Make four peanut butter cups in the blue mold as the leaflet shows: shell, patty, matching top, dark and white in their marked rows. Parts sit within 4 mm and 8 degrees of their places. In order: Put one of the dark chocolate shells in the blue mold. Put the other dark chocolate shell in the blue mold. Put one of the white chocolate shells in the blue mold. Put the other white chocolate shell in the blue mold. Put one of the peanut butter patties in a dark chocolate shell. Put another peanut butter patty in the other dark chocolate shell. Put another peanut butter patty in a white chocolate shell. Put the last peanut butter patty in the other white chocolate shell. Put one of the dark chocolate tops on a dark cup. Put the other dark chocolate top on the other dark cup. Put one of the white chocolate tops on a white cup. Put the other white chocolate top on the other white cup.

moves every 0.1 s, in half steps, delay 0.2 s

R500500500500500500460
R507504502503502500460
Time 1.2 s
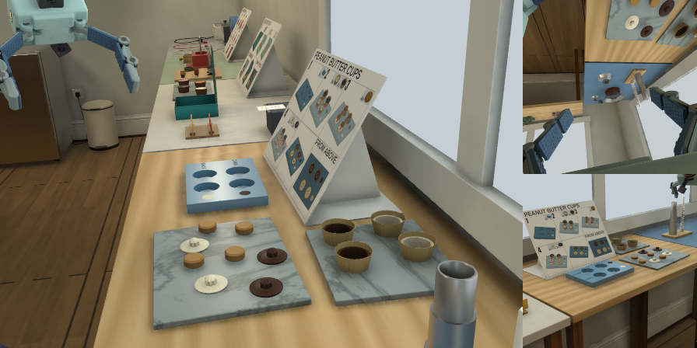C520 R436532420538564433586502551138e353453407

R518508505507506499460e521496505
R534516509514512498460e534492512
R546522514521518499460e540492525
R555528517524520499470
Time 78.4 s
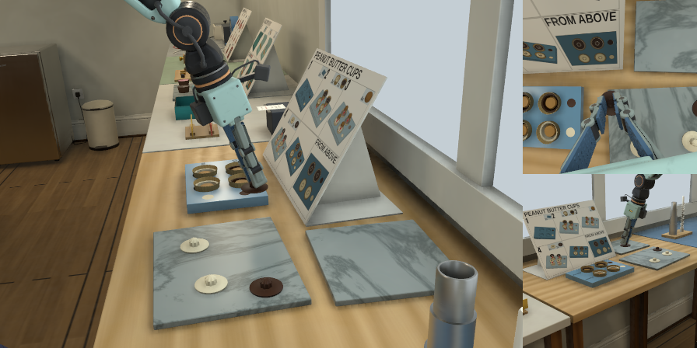C520 R489582476530595513540500408016e399461453

R483502601500488500500
R483504604501486499500
R483504601501486499500
R483506601503488500500
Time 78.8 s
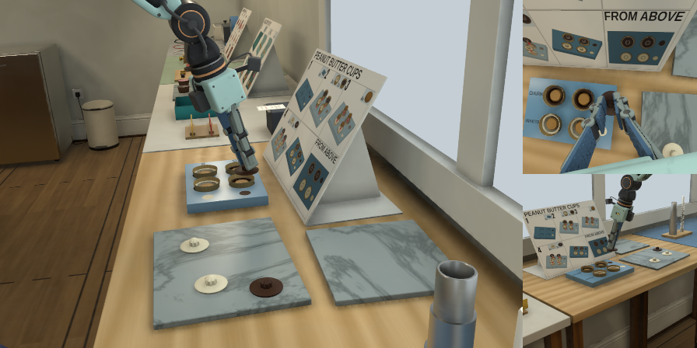C520 R485582499528595515548499412016e397465462

R483506599501488501500
R485506586500488500500
R488506572501490499500
R491504552
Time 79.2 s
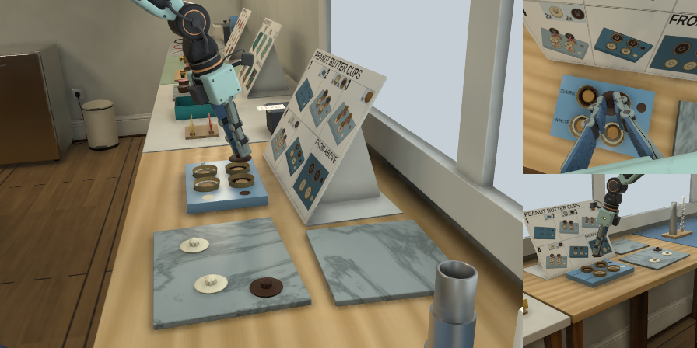C520 R481583520526595518556500417016e397470471

R495502535501496499500
R495500518
hold
hold
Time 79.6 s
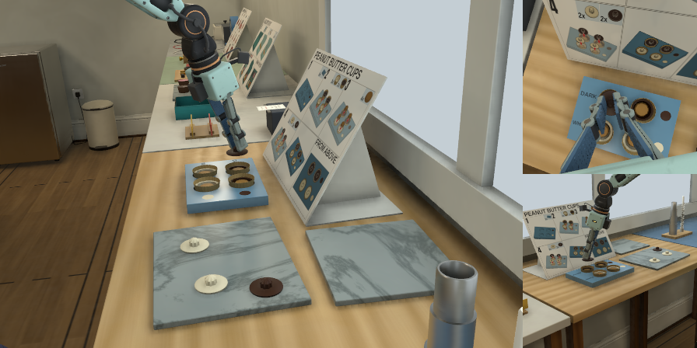C520 R480584531526595519560500420016e397473475

hold
R503514500
R503528500500500503500
R501534501
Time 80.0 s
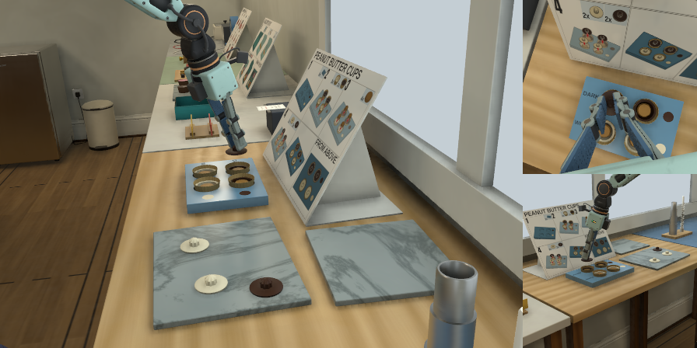C520 R480584531526594520560500420016e398473475

R500530500e504512513
R499526499
R500522500
R503514500
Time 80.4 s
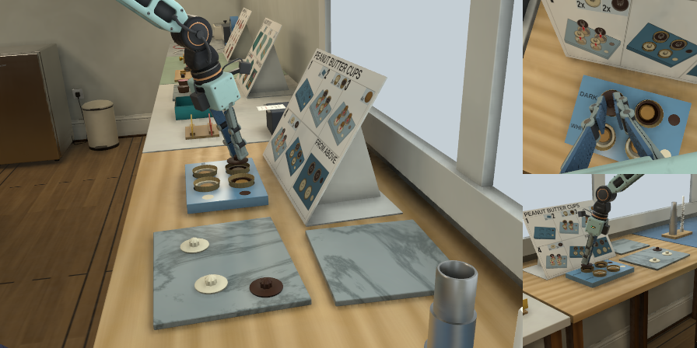C520 R480591531525595520560501420016e400476477

R500510500
R500506500
hold
hold
